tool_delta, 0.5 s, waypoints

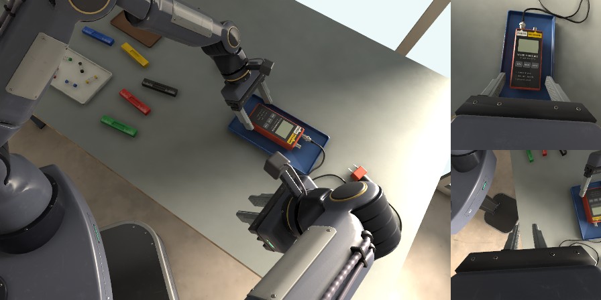R 66 556 132, -46 85 25, 61 10 78, 26. L 114 730 426, 46 83 -32, -55 -1 -84, 84. Camera 1572, 4 92 40, 100 -4 0

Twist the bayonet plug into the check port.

R500500500 L519500411500500500500
